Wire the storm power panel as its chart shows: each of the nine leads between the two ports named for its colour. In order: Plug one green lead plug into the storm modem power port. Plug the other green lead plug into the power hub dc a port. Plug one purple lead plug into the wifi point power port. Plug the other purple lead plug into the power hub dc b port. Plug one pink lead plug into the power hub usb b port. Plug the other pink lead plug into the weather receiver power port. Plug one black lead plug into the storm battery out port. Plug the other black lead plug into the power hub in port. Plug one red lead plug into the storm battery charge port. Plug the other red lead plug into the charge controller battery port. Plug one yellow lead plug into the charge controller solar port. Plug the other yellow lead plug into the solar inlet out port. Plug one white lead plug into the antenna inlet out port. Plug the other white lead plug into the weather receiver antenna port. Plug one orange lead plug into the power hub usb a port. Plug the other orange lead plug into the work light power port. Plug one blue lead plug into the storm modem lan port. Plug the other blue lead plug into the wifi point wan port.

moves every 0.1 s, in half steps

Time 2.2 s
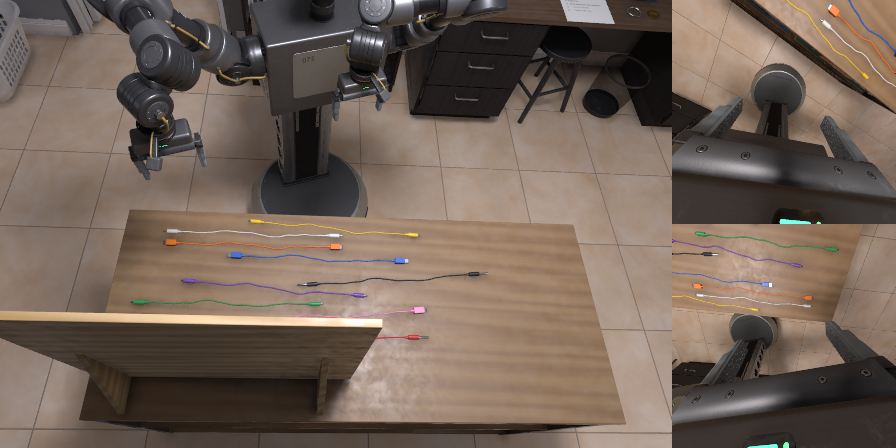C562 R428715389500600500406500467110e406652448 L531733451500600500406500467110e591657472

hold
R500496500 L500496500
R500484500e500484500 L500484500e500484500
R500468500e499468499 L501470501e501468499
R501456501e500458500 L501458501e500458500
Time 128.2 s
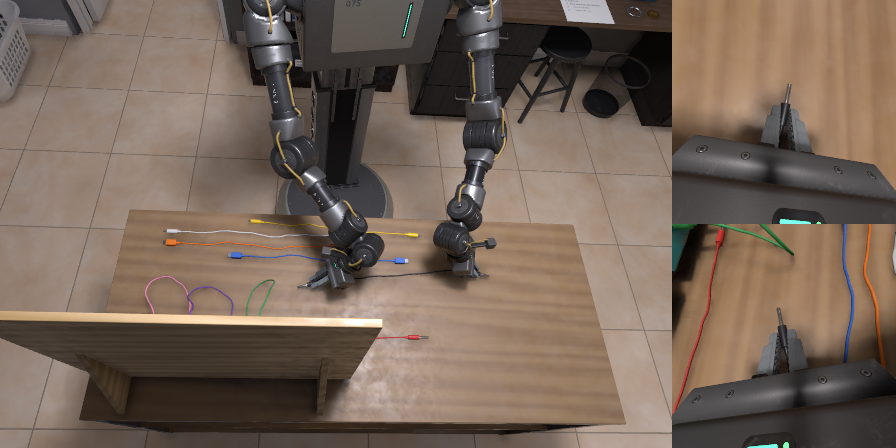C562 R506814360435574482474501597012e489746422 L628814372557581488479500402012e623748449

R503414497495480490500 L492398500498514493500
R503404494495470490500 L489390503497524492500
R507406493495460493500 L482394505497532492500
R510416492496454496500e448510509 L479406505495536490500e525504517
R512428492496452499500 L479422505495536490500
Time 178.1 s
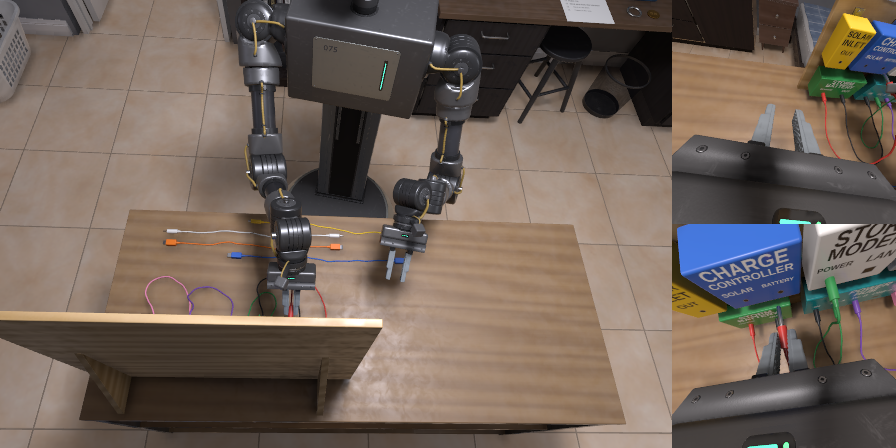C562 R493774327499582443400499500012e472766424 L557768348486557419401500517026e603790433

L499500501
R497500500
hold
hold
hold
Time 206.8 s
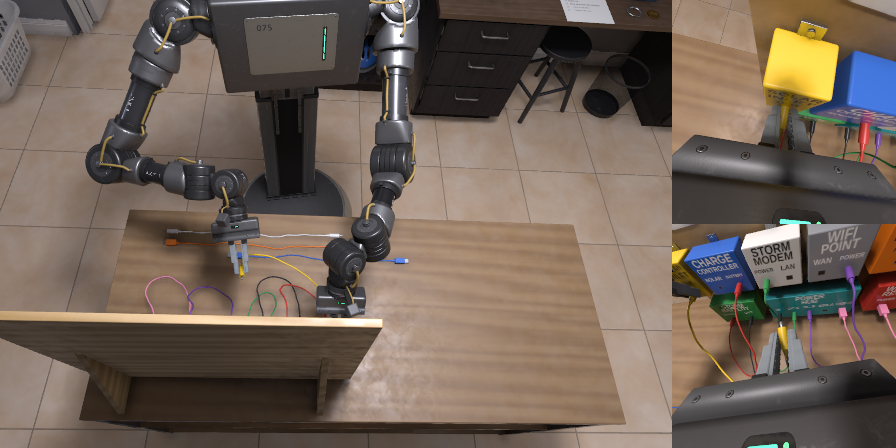C562 R461767349514557419401500483012e379746412 L521774313499582443400499500011e553735413

L502500507
hold
L503498508
hold
R503498503
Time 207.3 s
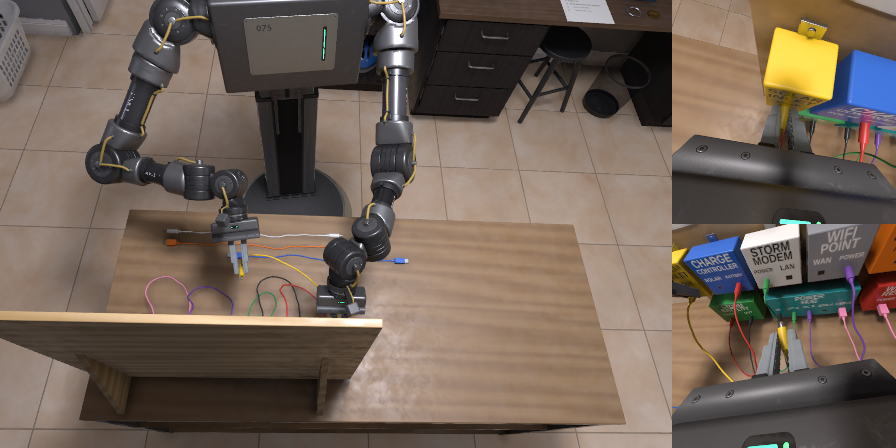C562 R461767349514557419401500483012e379746412 L521774313499582442400499501011e554735413

hold
hold
L503498508501500499514
hold
R499498504 L500498506
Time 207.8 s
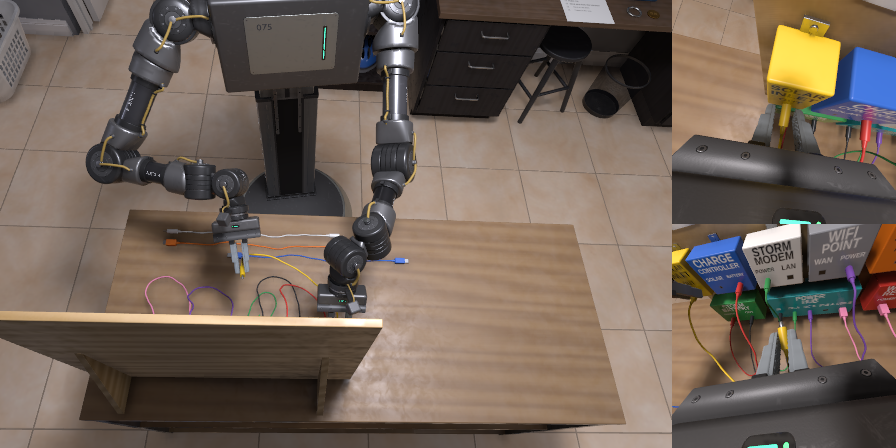C562 R462767350514557419401500483012e379746412 L522774314500582442400500501025e554736414

hold
R500500497 L499500501500500500500
R512500490501500501500 L505488513494500500500
R529500483504502501500 L513472531489502501500
R555500475509504502500 L528456555480502501500
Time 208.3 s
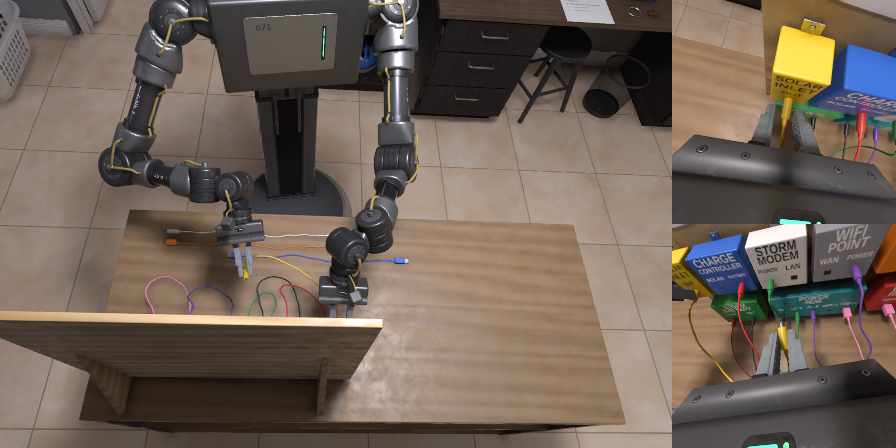C562 R466767347513559420401500484012e384751414 L523769319499578438400500501025e557740417

R579498464511508502500 L543446577472498501500
R593498457516510504500 L559450586469490499500
R596498455519512503500 L565458592469486496500
R594504456520512502500 L569468593473484494500
R590506455518512501500 L572474593477482495500
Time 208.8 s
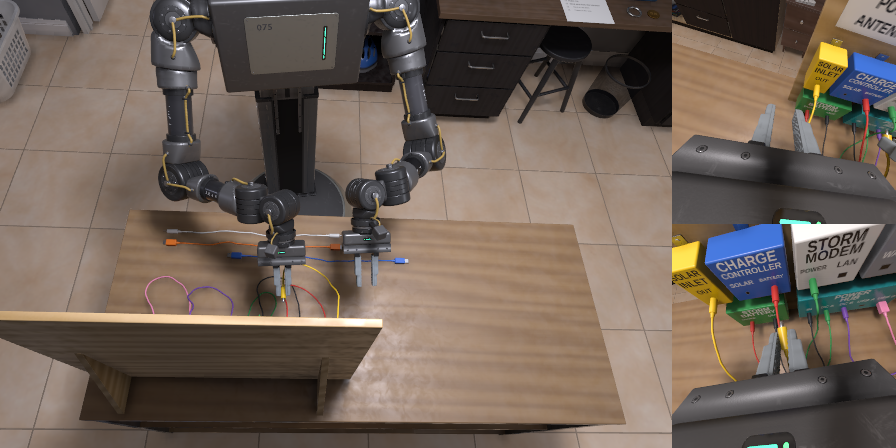C562 R490768335504572430400500494012e420756408 L539758343509558419400502491025e580754436

R576508458517510502500 L569478585486482498500
R563510460516508501500 L566482576493486499500
R546514461513506498500 L555484561497492500500
R532514467510504498500 L545482549
R521512471508502500500 L536482541503498503500e422576564
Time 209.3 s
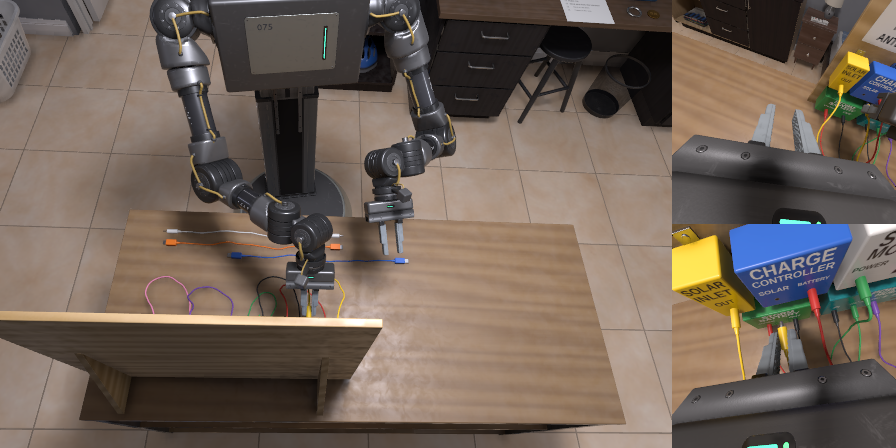C562 R504772325500580440400500500012e443748404 L555753360515554417402501483025e591761453

R513510477 L530486530506500503500e392572550
R506508481503500500500 L521490522e401550531
R501506487 L516492515503500500500e426528516
R500504492 L513496509e457514509
R501502496 L507498504501500501500e483504504
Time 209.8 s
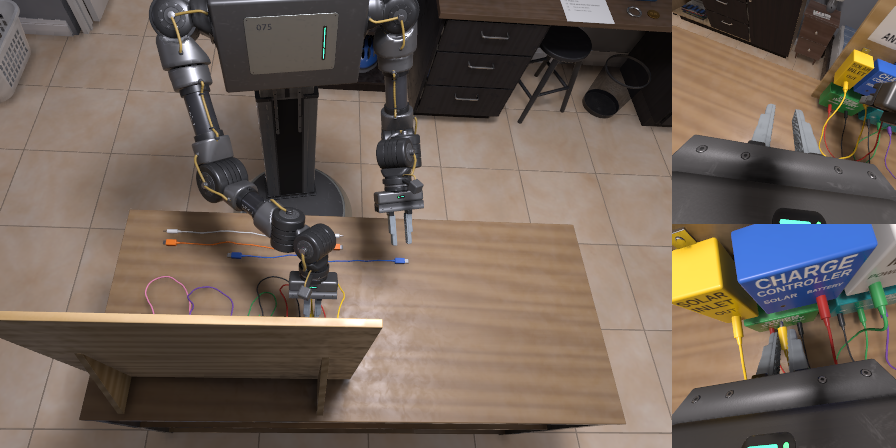C562 R505774322500582442400500500012e447745402 L559751365513557419401500483025e566774461

L504498501e499500501
Le503500500
R500498500
hold
hold
hold
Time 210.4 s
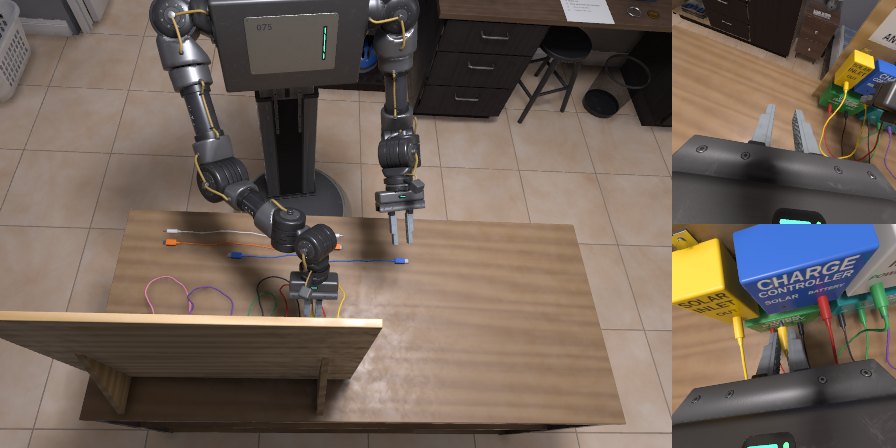C562 R506774321500582442400500500012e447744402 L559751365513558419401500484025e566774462

R496500496501500499500
R491498489
R491498483
R492498482
R495500485
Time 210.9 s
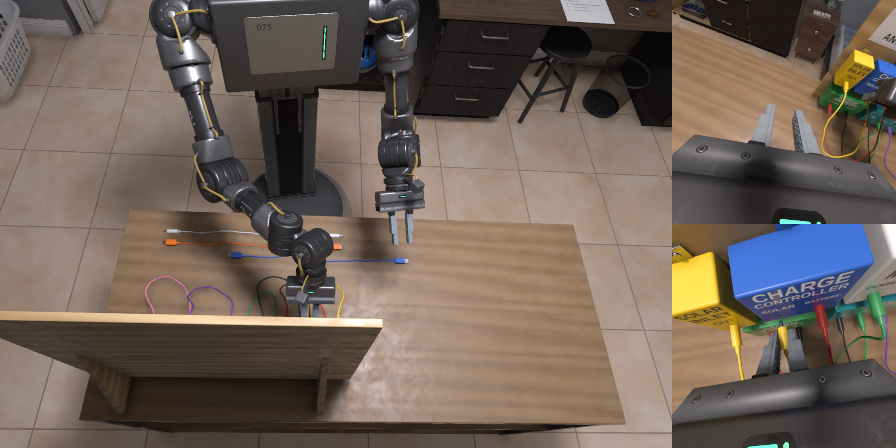C562 R504774318500582443400500500012e447743401 L559751365513558419401500484025e566774462

R498498485
R499498483
R499498483
R500498479
R499498475
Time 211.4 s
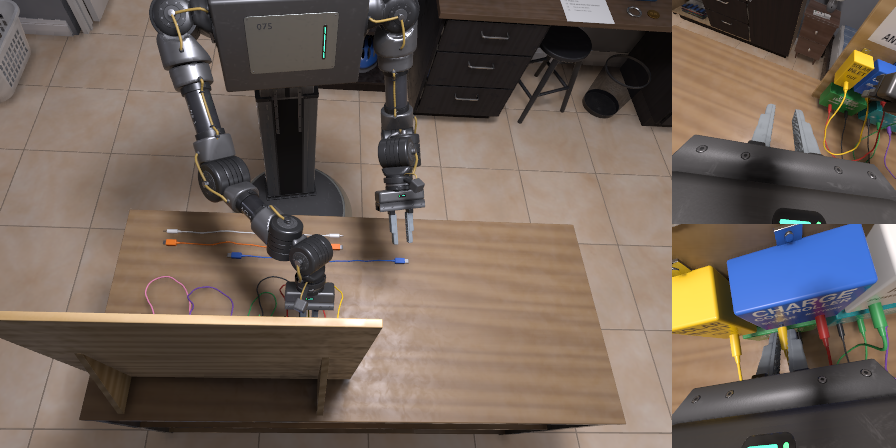C562 R504774315500583444400500500012e449740400 L559751365513557419401500484025e566774462

R500498473 L500502497
R500498479
R500498479
hold
hold
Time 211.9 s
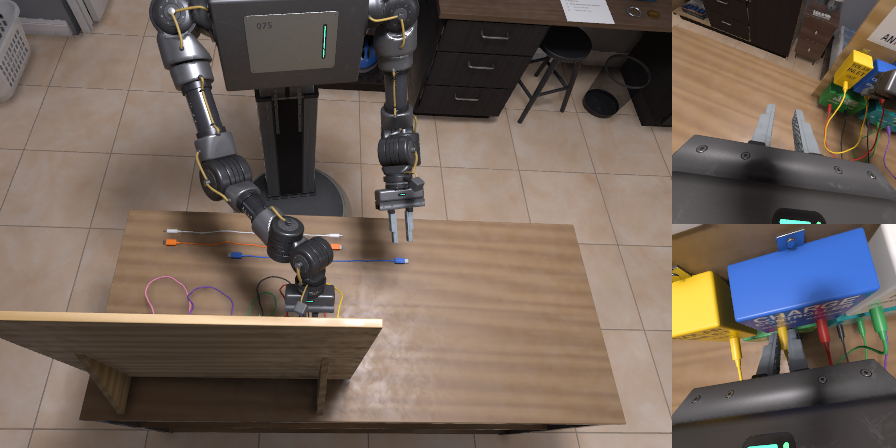C562 R504774314500583445400500500012e450739399 L559750366513557419401500484025e566774462

R499498489
R500498497
R500498503
R500498506
R500498506
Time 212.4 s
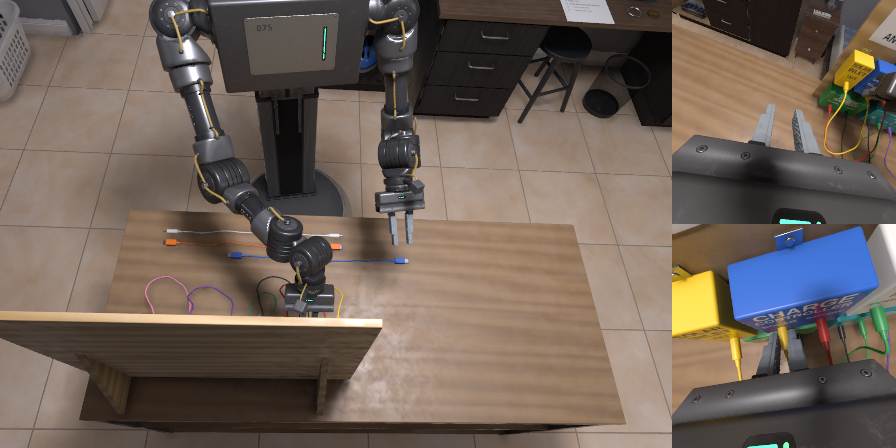C562 R504774314500582443400500500012e449741400 L559751365513558419401500484025e566774461

hold
hold
R500498506500500500514
hold
hold
hold
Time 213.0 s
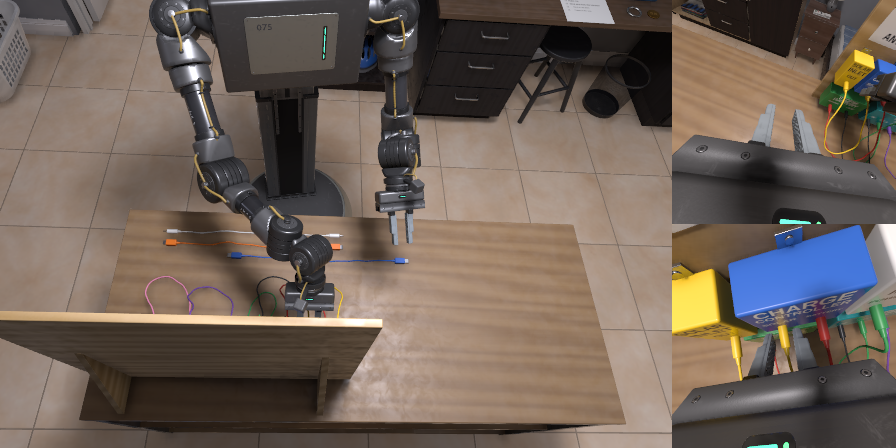C562 R504773315500582442400501500026e448741400 L559751365513558419401500484025e566774462

R499498504
R495488512 L499500499
R488476522497498500500 L494500497
R475458539492496500500 L490498499
R460446556489494501500 L484498499
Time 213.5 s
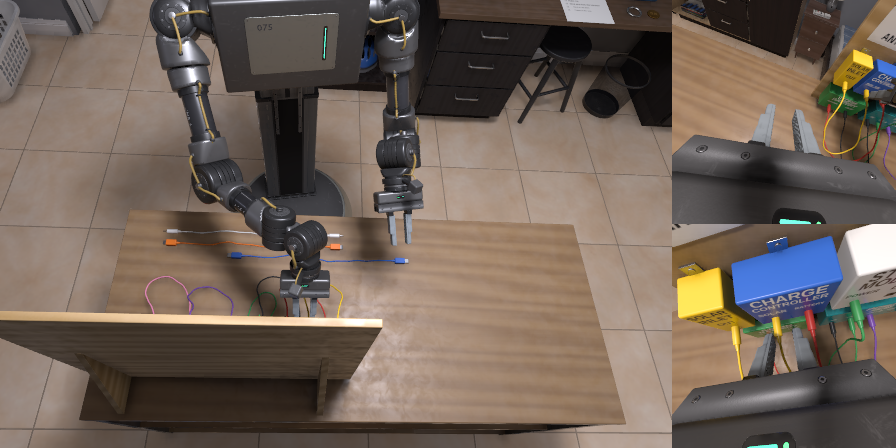C562 R500767322502579439400500498026e443745402 L558751365513558419401499483025e568773461

R444448565486492501500 L480498498
R431456564483490498500 L480500498
R422464562480490498500 L481500497
R416472559479492500500 L481500497
R418476555479492500500 L480500498
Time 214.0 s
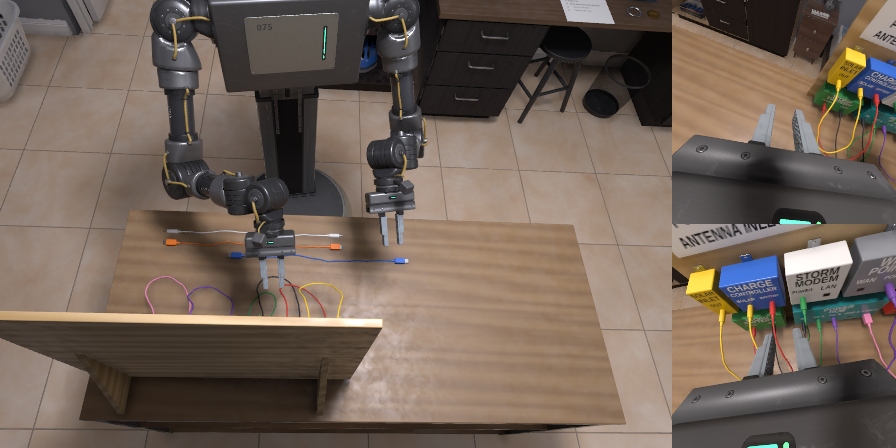C562 R480756339508567426401500489026e421758411 L553751364513558419401500483025e573771458

R423478552482492499500e413530548 L483500498
R436478547484492499500e433524547 L486500498
R449480538487494499500e444516538 L487500499500500500500e505494491
R467486524491496498500e460508523 L493500499e501498493
R482490514496498499500e478504512 L496500499e498500496
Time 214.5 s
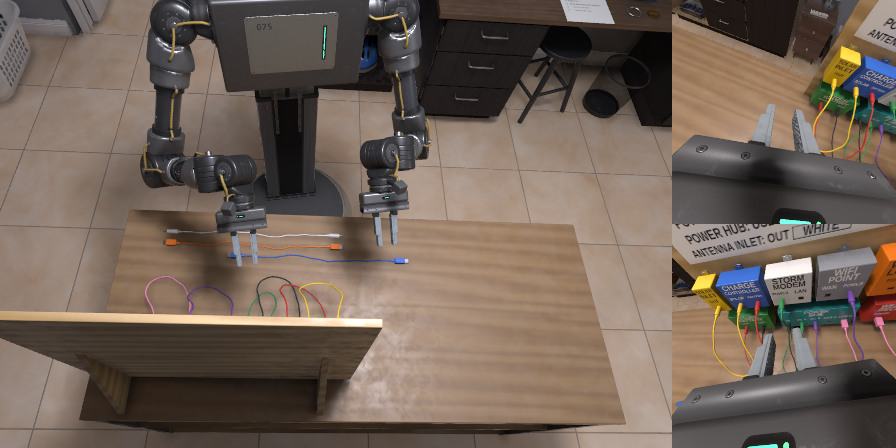C562 R466751349514558420401500483026e403764421 L550751364514557419401500483025e575769455

R492494506e490500505 Le499500499
Re497500500
R500500500
hold
B499500500
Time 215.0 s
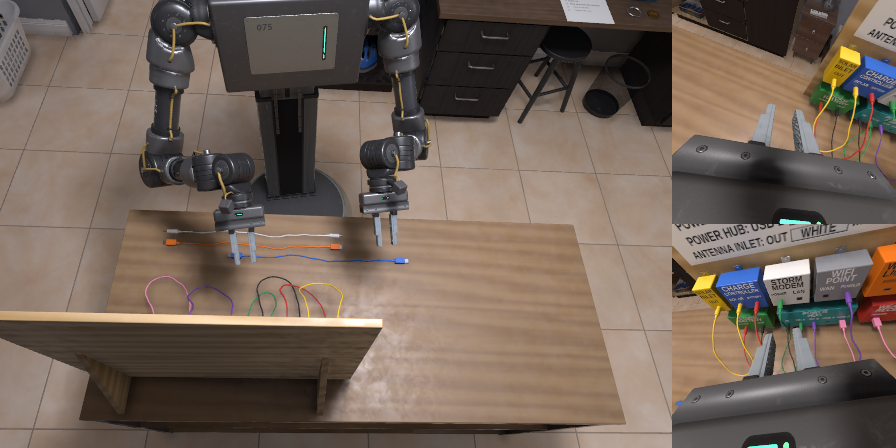C562 R466751349514558419401500483026e402764422 L550751364514557419401500483025e575769455

B493500500
B481500500
B468500500
B457500499
B448500499
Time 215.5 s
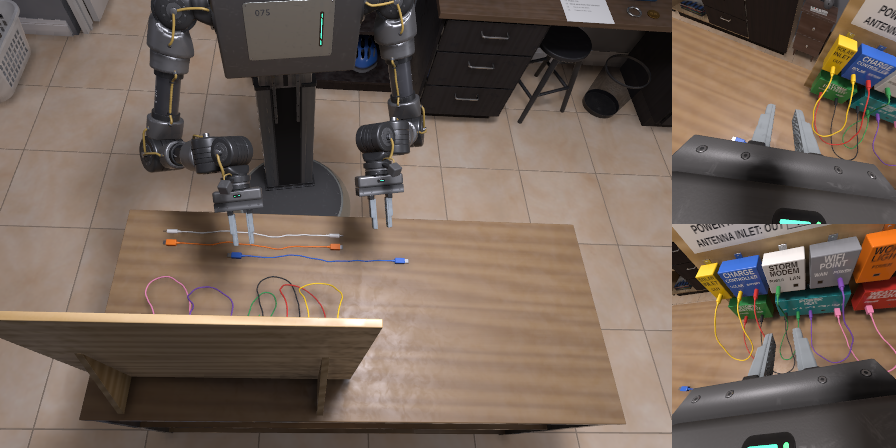C562 R463751364514558420401500483026e400764435 L547751379513558419401500483025e573769468

L499498504 B441500498
B439500498
B440500498
B443500499
B449500499
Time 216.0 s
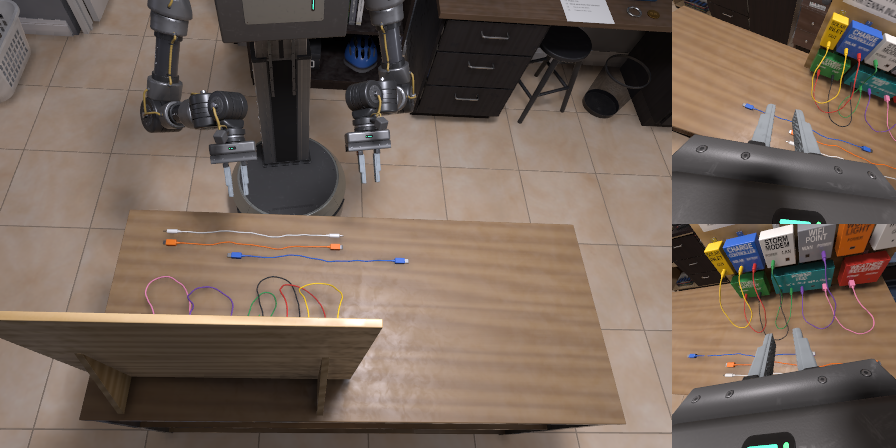C562 R457750397513558419401500483026e394764467 L541751411513557419401500484025e567769499

B458500499
B470500499
B483500500
B495500496
B500500482
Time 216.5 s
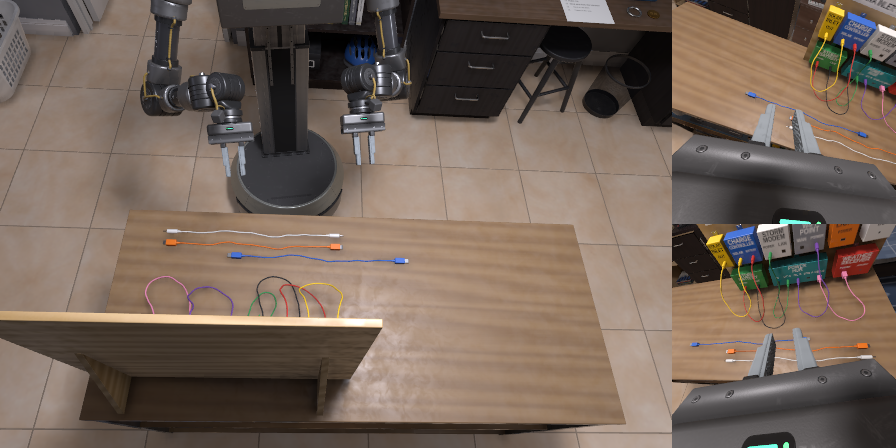C562 R453750408512557419401500485026e391764481 L537751421512557419401500485025e565769513

R500504494 B501500465
R494500503 L494498500 B501500454
B500500453
B500500462
B500500481
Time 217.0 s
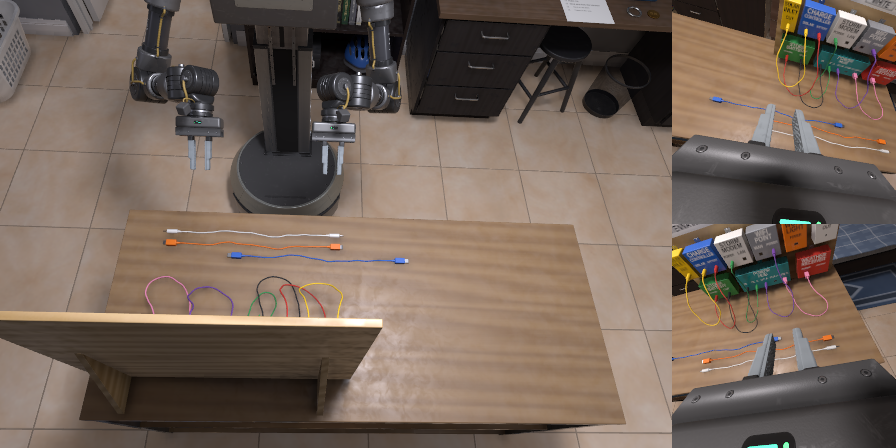C562 R429751413500558418400500500026e380764495 L514750413500557418400500500025e557769499

R506500497
R508500497 L507502501
L503500503
hold
hold
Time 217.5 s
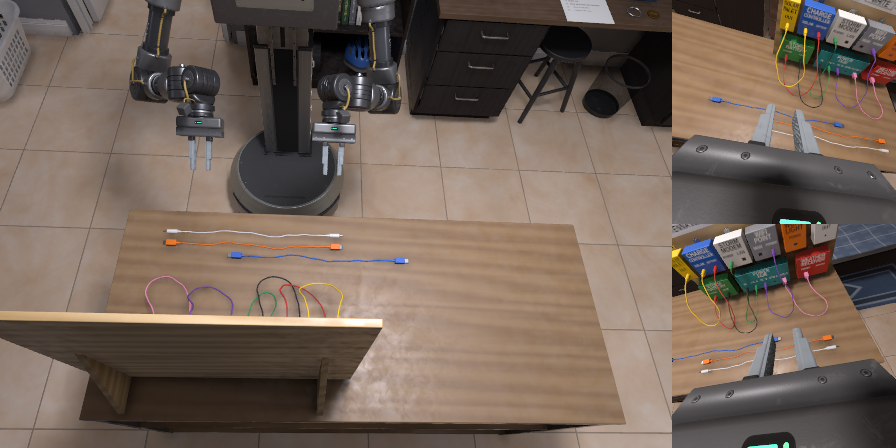C562 R431751413500558418400500500026e380764495 L515751413500557418400500500025e556769499

hold
hold
hold
hold
R491512498503508500500 L500512497501492501500
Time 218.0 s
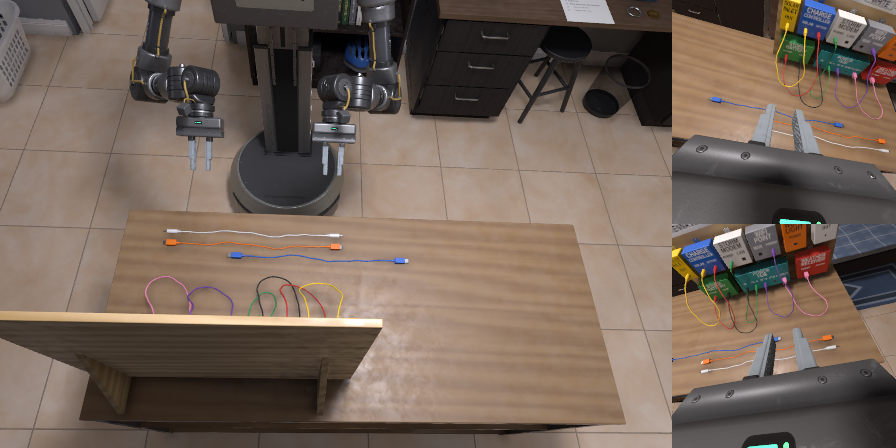C562 R431751413500558418400500500026e380764495 L515751413500558418400499499025e556769499

R483528492506518500500 L502528491504484501500
R468546484510532498500 L508550483507472501500
R458560481511544497500 L507566477510462504500
R452568481513548495500 L510572477512456505500
R452568481514548494503 L508570480512456505503
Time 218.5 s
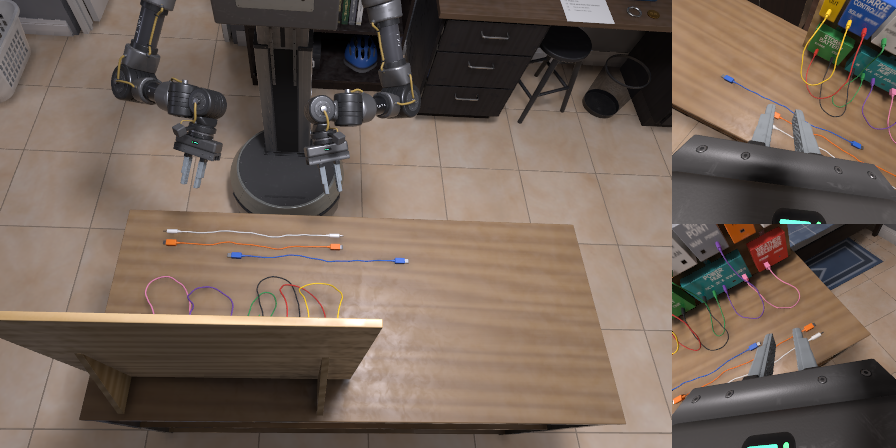C562 R420766408474565429406501535026e373755487 L518767408524564427405498468025e566758486

R454566482514550494500 L506568481513454506500
R455566484512550492500 L505568483512454508500
R458568484511550491500 L505570483512454508500
R460570482511550491500 L505570483512452508500
R458570484509548490500 L504570484512452511500
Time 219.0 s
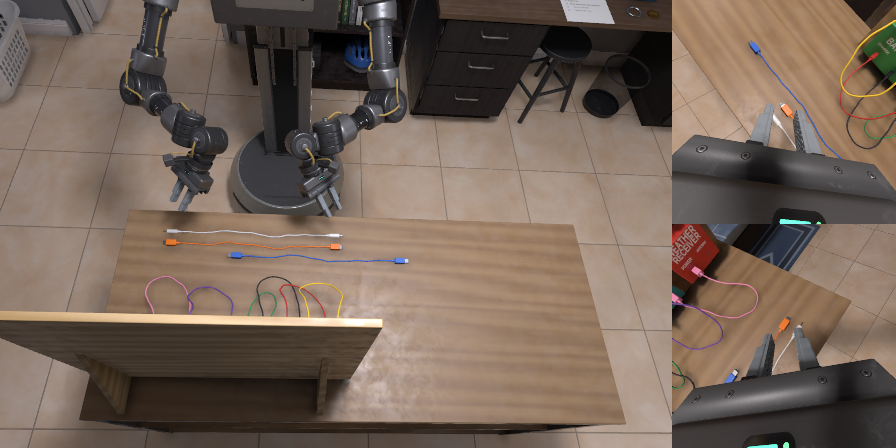C562 R409784403451575455433501574029e380755482 L519785402547573450429498429028e554755478

R461572486509548490500 L502570486510452512500
R465572487507546490503 L502568489509452511503
R473570489505544491500 L501566490508452510500
R480560492504536493500 L501558493506460508500
R487550494503528494500 L500548497503466508500
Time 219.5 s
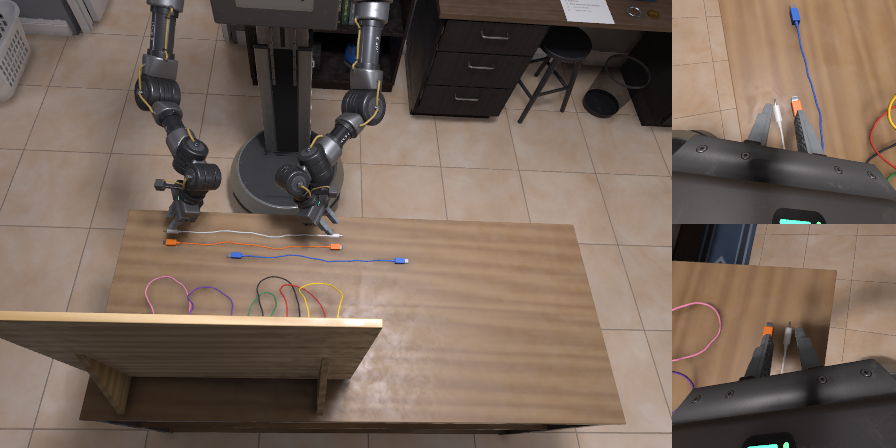C562 R401803400445581481468500595032e391755478 L520803400556580479465499406031e538751473

R494536497501518496500 L499532501503476506500
R499520501501510499500 L499520501502488504500
R499508501 L500508500500494503500
hold
hold
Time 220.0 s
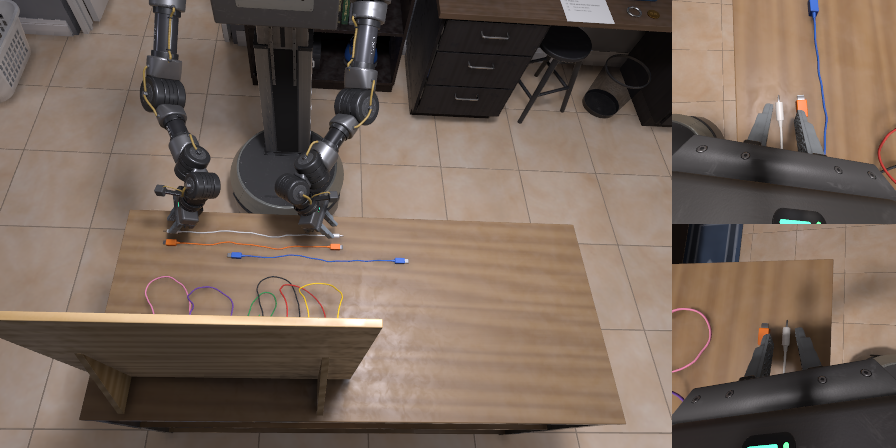C562 R400807400445582485474500597032e395754476 L520807400555582485474500403031e533750471

L499500501500502500500
hold
hold
R499508499 L503508500
R494518497 L506518500
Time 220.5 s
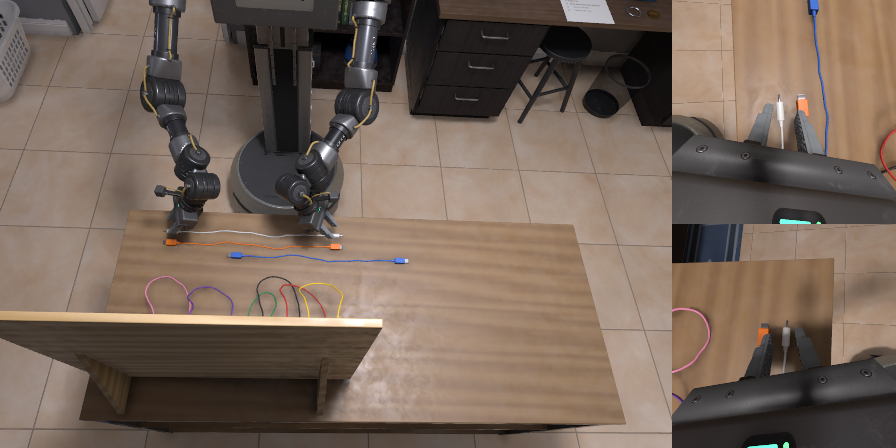C562 R399808400445582485474500597032e395754477 L520808400555582485474500404031e533750472

R494526497 L507524501
R493528499 L507528501
R496524499499500499500 L504526501
R500520500 L501520501
R501516501 L500514500
